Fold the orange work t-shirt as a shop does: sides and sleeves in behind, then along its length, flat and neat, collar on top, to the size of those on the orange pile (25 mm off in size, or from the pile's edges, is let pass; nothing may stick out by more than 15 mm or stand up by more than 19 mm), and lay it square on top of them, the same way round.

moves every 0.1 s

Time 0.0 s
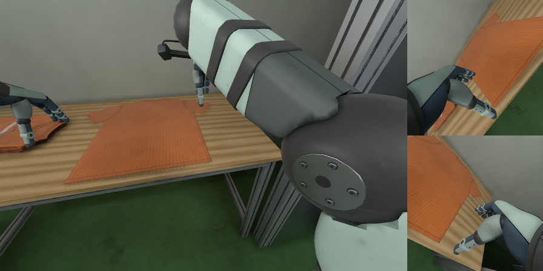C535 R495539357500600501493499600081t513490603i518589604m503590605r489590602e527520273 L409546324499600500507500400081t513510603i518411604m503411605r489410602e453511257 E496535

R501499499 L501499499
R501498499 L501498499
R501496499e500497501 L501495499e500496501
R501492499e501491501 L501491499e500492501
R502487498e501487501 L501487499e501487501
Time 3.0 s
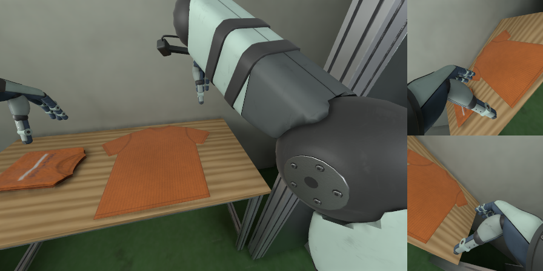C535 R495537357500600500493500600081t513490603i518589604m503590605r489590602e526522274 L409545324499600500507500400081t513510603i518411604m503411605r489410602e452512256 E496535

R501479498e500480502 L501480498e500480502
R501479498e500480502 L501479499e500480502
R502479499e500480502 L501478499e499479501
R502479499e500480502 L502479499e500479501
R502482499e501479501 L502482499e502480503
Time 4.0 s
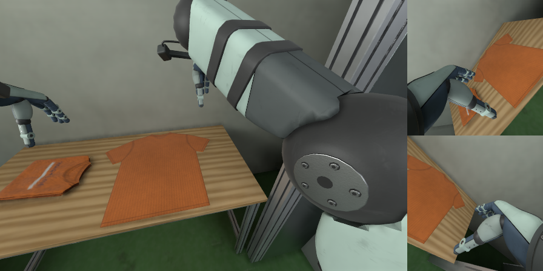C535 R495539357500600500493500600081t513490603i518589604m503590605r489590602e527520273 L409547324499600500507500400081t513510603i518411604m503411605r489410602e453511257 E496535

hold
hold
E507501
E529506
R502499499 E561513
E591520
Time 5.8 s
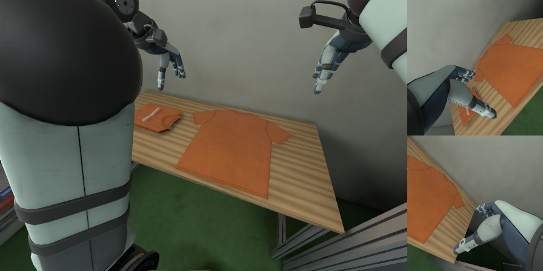C542 R565536339500600500549500587081t513490603i518589604m503590605r489590602e546518252 L475544359500600501451500413081t513510603i518411604m503411605r489410602e475509279 E530542

E436558
E410580
E401588
E414576
E445549
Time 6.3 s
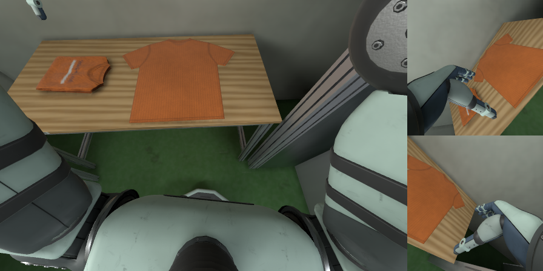C566 R511530363500600500505500600081t513490603i518589604m503590605r489590602e532511276 L421537341500600500494500400081t513510603i518411604m503411605r489410602e457502269 E503566

hold
hold
hold
hold
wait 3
B501504497
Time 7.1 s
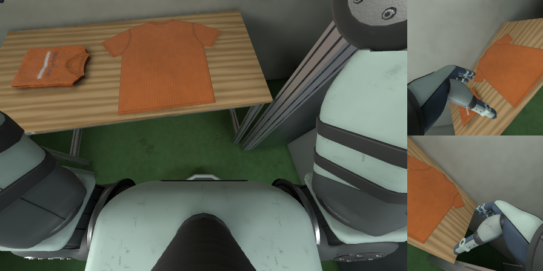C569 R503529364500600500499500600081t513490603i518589604m503590605r489590602e529510278 L415537337499600500500500400081t513510603i518411604m503411605r489410602e455502267 E500569

B504510491
B507517484
B509524477
B512531471
B515537466
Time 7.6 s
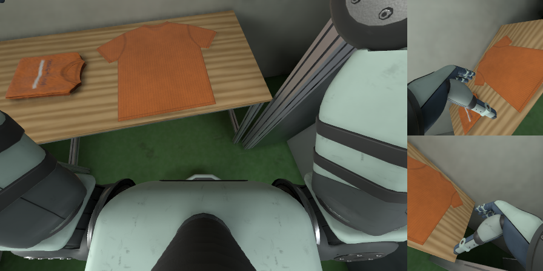C569 R503529364500600500499500600081t513490603i518589604m503590605r489590602e529511279 L415537337499600500500500400081t513510603i518411604m503411605r489410602e454502268 E500569

B517543461
B519547456
B521551452
B523555448
B524558446
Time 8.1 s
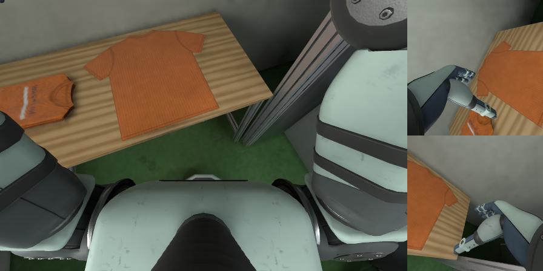C569 R503529364500600501499499600081t513490603i518589604m503590605r489590602e529510279 L415537337499600500500500400081t513510603i518411604m503411605r489410602e455502268 E500569

B525559444
B525560443
B525562442
B525561443
B525559444
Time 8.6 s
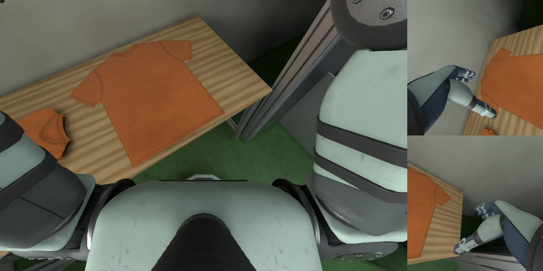C569 R503529364500600500499500600081t513490603i518589604m503590605r489590602e527510279 L415537337500600500500500400081t513510603i518411604m503411605r489410602e453502270 E500569

B524557446
B522554450
B521551452
B519547456
B517541462
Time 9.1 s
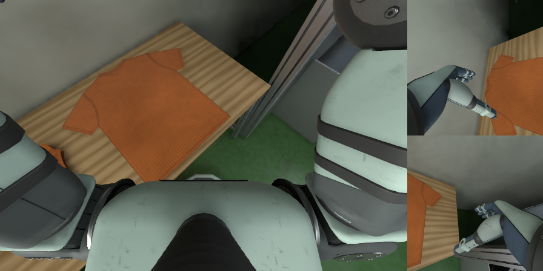C569 R504529364500600500499500600081t513490603i518589604m503590605r489590602e530510278 L415537337500600500500500400081t513510603i518411604m503411605r489410602e456502267 E500569

B514535467
B511529473
B509523478
B506516485
B503509492
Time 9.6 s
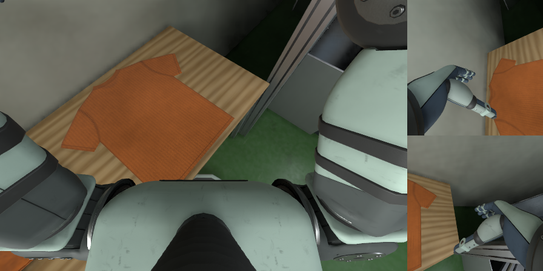C569 R504529364500600500500500600081t513490603i518589604m503590605r489590602e531510278 L416537337500600500500500400081t513510603i518411604m503411605r489410602e456502267 E500569

hold
hold
hold
hold
hold
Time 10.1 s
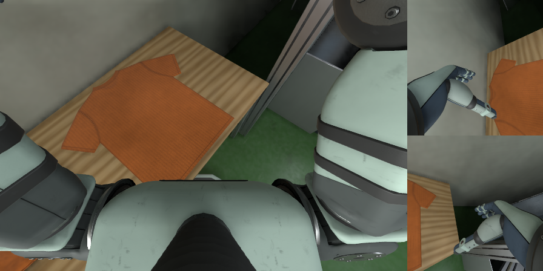C569 R503529364500600501499499600081t513490603i518589604m503590605r489590602e529510279 L415536337499600500500500400081t513510603i518411604m503411605r489410602e455502267 E500569

E501500
E516495
E544485
E573475
E588469
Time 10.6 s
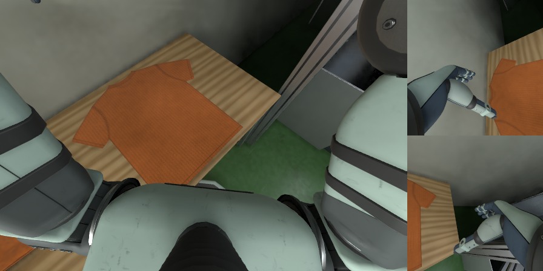C566 R522529361500600500514500599081t513490603i518589604m503590605r489590602e535511273 L431537348500600500485500401081t513510603i518411604m503411605r489410602e460502273 E509566

E580472
E553481
hold
hold
hold
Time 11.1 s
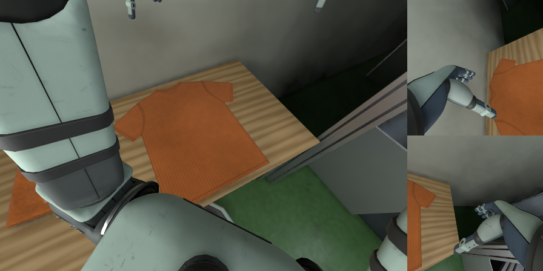C560 R556531348500600500541500591081t513490603i518589604m503590605r489590602e544512260 L464539361500600501458500409081t513510603i518411604m503411605r489410602e472504280 E525560

hold
hold
hold
R499507497500497500500t500502501i500498501m500498500r500498500 L493505498500501500500t500499501i500502501m500502500r500502500e497499500
R498516496500493500500t500505501i500495501m500495500r500495500 L484512499501502501500t500495501i500505501m500505500r500505500e493498500
R495524495500490500500t500508501i500492501m500492500r500492500 L477518499501503501500t500492501i500508501m500508500r500508500
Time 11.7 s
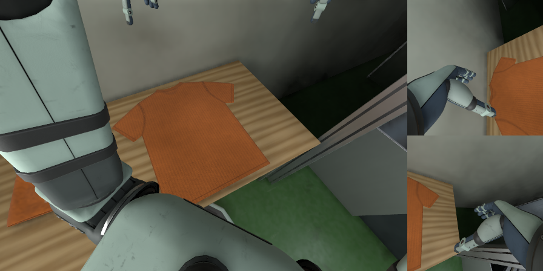C560 R555536348501600500535500594080t513493604i518585605m503586605r490586602e547510257 L460542361499600501456501410080t513507604i518415605m503414605r490414602e470503280 E525560

R493529494500489500500t500509500i500491500m500490500r500490500 L472522500501503501500t500490501i500509500m500510500r500510500
R492532493500487500500t500510500i500490500m500489500r500490500 L468526501501503501500t500490500i500510500m500511500r500511500
R490534493500485501500t500511500i500490500m500489500r500490500 L466528501501504501500t500489500i500510500m500511500r500511500
R489535492501485501500t500503500i500499500m500493500r500494500 L466528501501504501500t500496500i500501500m500503500r500506500
R488535490501485500500t500511500i500494500m500497500r500494500 L467527501501504501500t500489500i500507500m500503500r500506500
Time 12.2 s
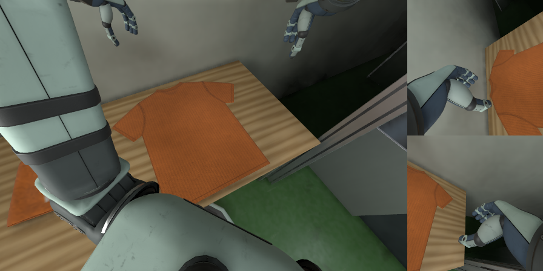C560 R550554345500600501510499600054t513506604i518573606m503571605r490572602e561508250 L442557362498600503450501413054t513494605i518427606m503427605r490428602e463504287 E525560

R488534489500485500500t500501500i500499500m500499500r500499500 L468527500501504501500t500499500i500501500r500501500
R487533488500485501500t500503500i500496500m500496500r500497500 L469526500501504502500t500497500i500504500m500505500r500503500
R487532488500485501500t500508500i500496500 L470526500501504502500t500490499i500505500
R487533487500485500500t501524496i500487499m500493499 L471526500501504501500t502475495i500514498m500507499
R486532487500485500500t500499500i500499500m500499500 L472526500501504501500t500501500i500501500m500501500
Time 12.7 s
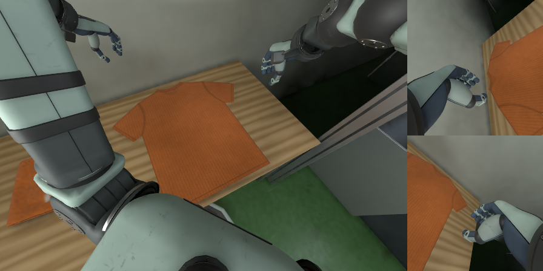C560 R542573339501600501481500598028t513523603i518562605m503565605r490569602e572510249 L425572363496600504443501418026t514475603i518439605m504434605r490432602e452507296 E525560

R485530486500485501500t500492500m500501500 L472526500501504502500i500496500
R485530485500485501500 L474525500501504501500e474509510
R485530485500485500500 L476525500501504501500e473510509
R485529484500485500500 L477524499501504501500
R484529484500485500500 L477524499501504502500
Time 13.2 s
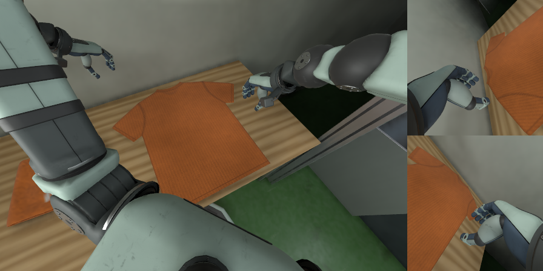C560 R535588332500600500457500590044t513511604i518568606m503567605r490569602e578514252 L412585364495600506438501422043t513488605i518432605m503432605r490432602e438513302 E525560

R484529484500485500500 L478524500501504502500
R483528483500485500500e508512513 L480524500501504501500
R482527482500485501500e507513513 L481524499501504501500
R482527482500485501500e503512514 L482524499501504501500
R482526482500485500500e500512515 L484524499501504501500
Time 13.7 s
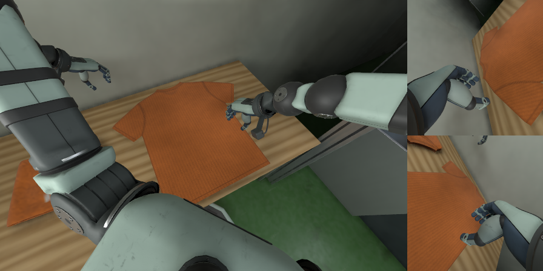C560 R525604324500600500433500574044t513511604i518568606m503567605r490569602e581520258 L401599364493599508432501427044t513488605i518432605m503432605r490432602e426521307 E525560

R482525482500485500500e499512515 L485523499501504501500
R482525481500485500500 L486523498501504502500
R482525481500485500500 L488522498501504502500
R481524481500485500500 L490522498501504501500
R480523481500485501500 L491522498501504501500
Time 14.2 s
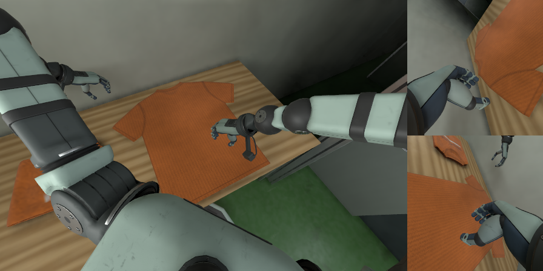C560 R514619313500600500413500550044t513511604i518568606m503567605r490569602e579526266 L393614364491599510426500433044t513488605i518432605m503432605r490432602e417531311 E525560

R480522480500485501500 L491522498501503501500
R479523478500484500500 L491522498501503501500
R478522476500484500500 L492521498500503500500
R478521475500484500500 L492521498500503500500
R476520473500484500500 L492521498501503501500
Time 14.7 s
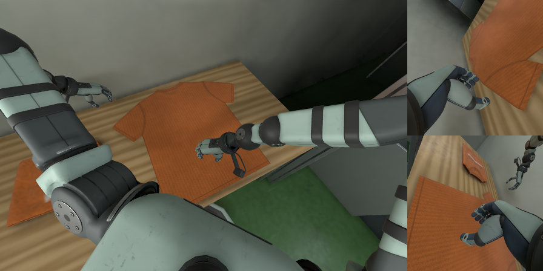C560 R504630303500600500403500525044t513511604i518568606m503567605r490569602e573533275 L389625364491599511422500437044t513488605i518432605m503432605r490432602e410540312 E525560

R475520472500484500500 L493521497501503501500
R475519470500484501500 L494520498501503500500
R474519469500484501500 L495520498501503500500
R473519468500484500500e475519515 L495520498501503501500
R472518467501484500500e474519513 L495519498501503501500
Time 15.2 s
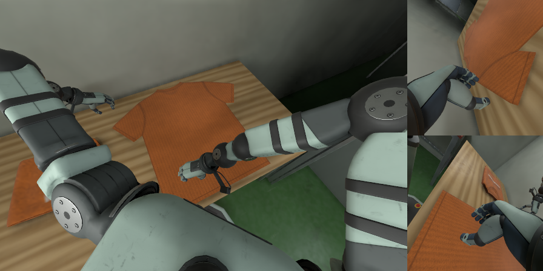C560 R490641287500600499400500494044t513511604i518568606m503567605r490569602e561541283 L385637364491599513419500442044t513488605i518432605m503432605r490432602e405550312 E525560

R472518465501484500500e478526514 L496519498500503500500
R472517466500484500500e484534514 L497519498500503500500
R473515467500485501500e485536512 L498517498501503501500
R476513469500487500500e483533509 L499515498501503501500
R480510474500489500500e483528506 L500512498
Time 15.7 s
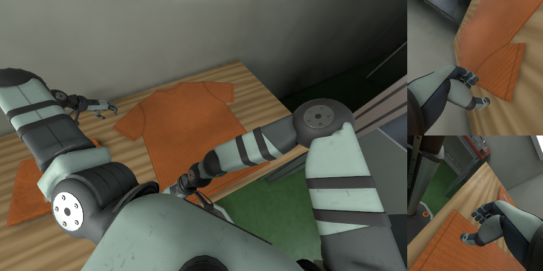C560 R474651268500600500407500464044t513511604i518568606m503567605r490569602e551557289 L383648363491599514415500447044t513488605i518432605m503432605r490432602e401560311 E525560

R484508480500491500500e487523504 L500509498501501500500
R492504489500495500500 L501504498
hold
hold
R501500499
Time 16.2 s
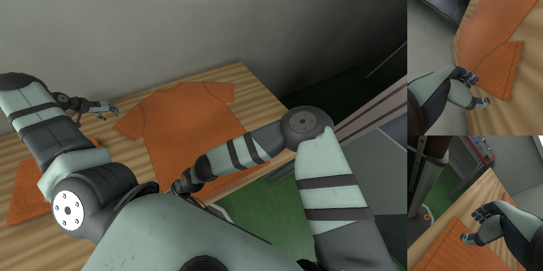C560 R471652264500600500409500459044t513511604i518568606m503567605r490569602e548563290 L383650363491598515415500447044t513488605i518432605m503432605r490432602e400562311 E525560

hold
hold
R500499498 L501499498
R500499497 L502498497
hold
hold
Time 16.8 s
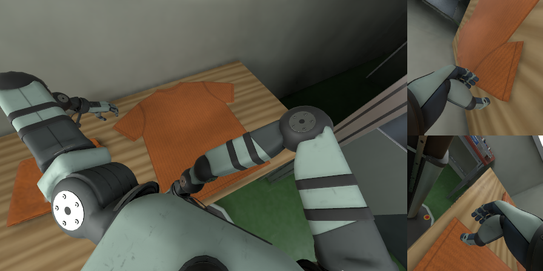C560 R470652264500600500409500459044t513511604i518568606m503567605r490569602e547563290 L383650363491598515415500447044t513488605i518432605m503432605r490432602e400561311 E525560

hold
R500502499t500504500i500497500m500497500r500497500e501506501 L501502498499500500500t500496500i500503500m500503500r500503500
R500505499t500505500i500495500m500495500r500495500e501512501 L501505498t500495500i500505500m500505500r500505500
R501508499t500501500i500499500m500500501r500495500e501513501 L501509499499500499500t500499500i500502500m500502500
R501510498t500511499i500494499m500498500e501515501 L501511499498501499500t500489498i500505499m500503499r500503500
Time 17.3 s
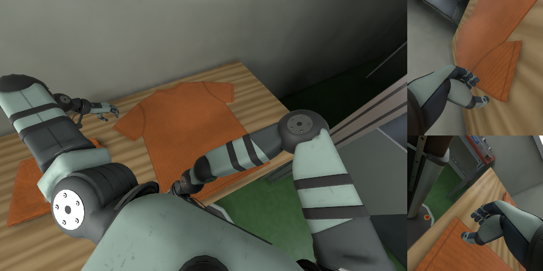C560 R470654264500600499409500459038t513514604i518564606m503564605r490564602e548567290 L384653363492599514415500447037t513485605i518436605m504436605r490436602e399564311 E525560

R500511498t500501500i500498500e501517501 L500512498498500499500t500499500i500501500m500501500
R499512497t500503500i500497500 L500513498498500499500t500494499i500504500m500503500
R500512498t500497500i500501500e500516499 L501513498498500499500t500503501i500500501m500501501
R500512498m500499500e501518499 L501513498498500499500
R500511498e501516499 L502512499499500499500
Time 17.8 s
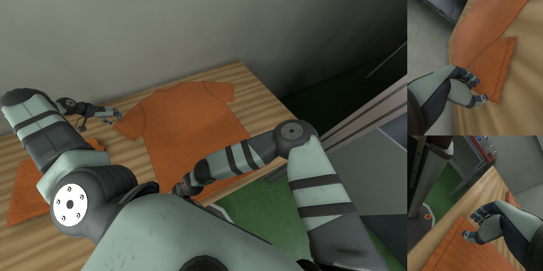C560 R470661263500600500409500459033t513517604i518562605m503563605r490563602e549576291 L383660363494599509415500448031t513482605i518438606m504438606r490437602e397571308 E525560

R500510498e501513499 L501510499499500499500t500502500
R500508498e502513499 L501509498499500499500
R500506498e503511499 L501506498499500499500
Re501507499 L501502498
R501501499
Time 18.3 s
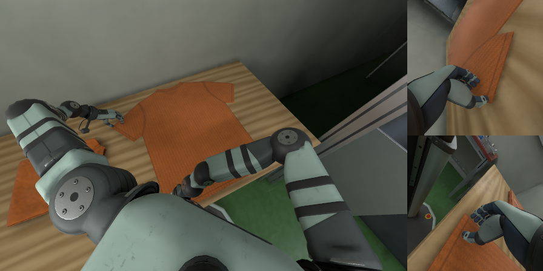C560 R470665263500600500409500459034t513516604i518562605m503562605r490563602e550582290 L383665363496600507415500448033t513484605i518438606m504438606r490437602e395577306 E525560

hold
hold
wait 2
L502497498
L503496497
hold
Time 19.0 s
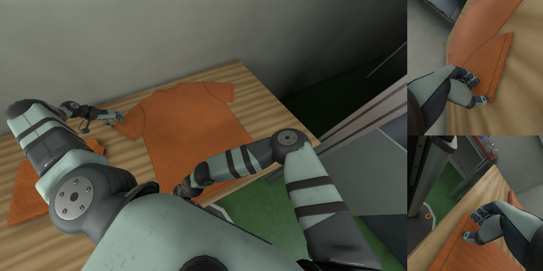C560 R470665263500600500409500459034t513516604i518562605m503562605r490563602e550583290 L383665363496600507415500448033t513484605i518438606m504438606r490437602e395576306 E525560

hold
hold
R500501499 L501500498
Re501507499 L501501498
R500501498
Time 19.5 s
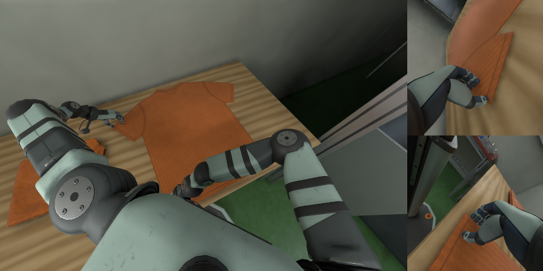C560 R470666263500600500409500459034t513516604i518562605m503562605r490563602e550584290 L383666363496600507415500448033t513484605i518438606m504438606r490437602e395577306 E525560

hold
hold
hold
R501501499 L501499498
R501502499e502506499 L502500498
Re503507499
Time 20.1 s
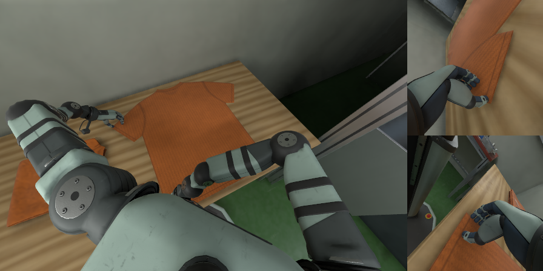C560 R470666263500600500409500459034t513516604i518562605m503562605r490563602e551585290 L383666363496600507415500448033t513484605i518438606m504438606r490437602e395577306 E525560

hold
L501498498
hold
hold
R500501499 L502499498
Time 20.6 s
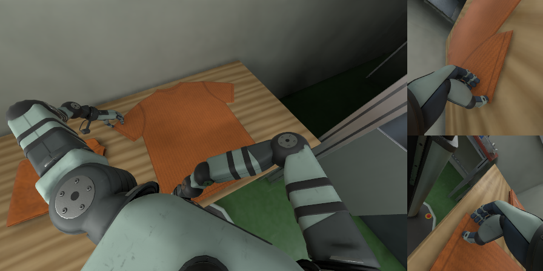C560 R470666263500600500409500459034t513516604i518562605m503562605r490563602e551586289 L383666363496600507415500448033t513484605i518438606m504438606r490437602e395577306 E525560

R500502499e501508498 L502500498
hold
R501500499
Rt500500501 L501499497
hold
Rt500500501
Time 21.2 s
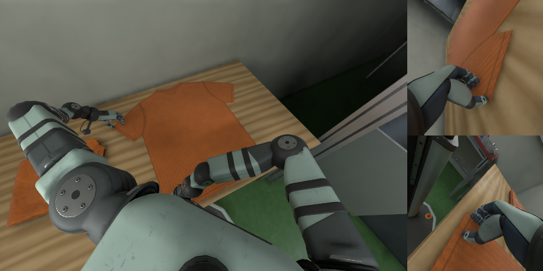C560 R470667263500600500409500459034t513516605i518562605m503562605r490563602e552588289 L383667363496600508415500448033t513484605i517438606m504438606r490437602e394578306 E525560

R501502499 L501500498i500500499
R501503499e501508498 L501501498
Re501509498
Lm500500499
Rt501500500
hold
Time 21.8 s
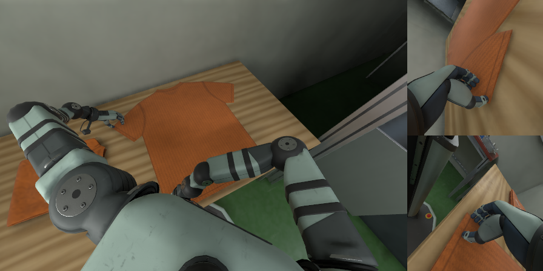C560 R469667263500600500409500458034t512516605i518562605m503562605r490563602e552590289 L383667363496600508415500448033t512484604i517437605m504438605r490437602e394578306 E525560

Rt501503500i500499500m500498500r500498500 L502500498t500498500m500501500r500502500
R502503500t500506500i500496500m500495500r500495500 Lt500495500i500504501m500504501r500505500
R503503500r500495500 L503500499r500505500
R503503500t500506500i500496500m500495500r500495500 L504500499t500495500i500504500m500505500r500505500
R503503501t501506499i500496500m500495500r500495500 L504501499t500495500i500506500m500506500r500505500
